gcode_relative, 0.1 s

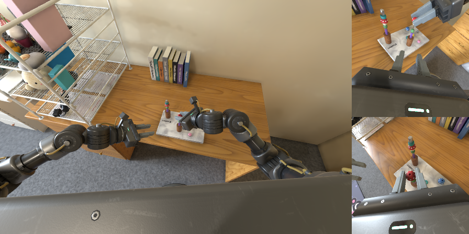R 489 -45 906, 58 52 -63, 67 -75 0, 25. L 420 99 906, 36 -77 -53, -90 -43 0, 32. Camera 120 -4 1469, 54 -3 -84, -6 -100 0

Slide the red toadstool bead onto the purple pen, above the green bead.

T1 G91 G1 X0.3 Y0.1 Z-2.5 A0.0 B0.0 C0.0 S19.8
